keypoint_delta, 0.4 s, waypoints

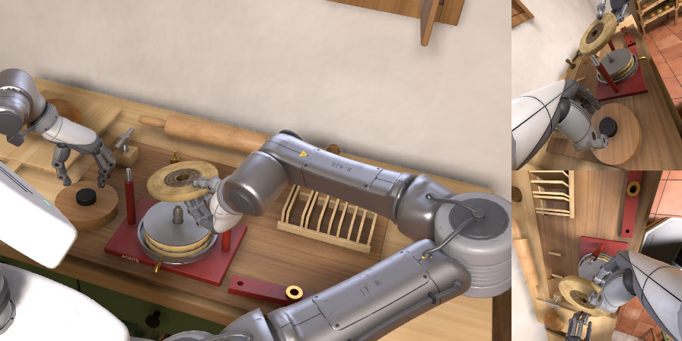R -49 740 865, -63 21 75, 21 97 -10, 10, tips 16 38 134, 24 64 136, 6 63 135, -12 62 132. L -298 834 985, 0 100 0, -98 0 -18, 52, tips 13 -17 134, 25 -85 135, 6 -85 135, -11 -86 131. Base. Camera 929, 5 62 78, 100 -7 0

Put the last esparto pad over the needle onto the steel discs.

R493547495501492501493474504t500530487i498483493m501494498r501495498 L500500500496500499504500500t499500500i500500500m500500500r500500500 B500500500
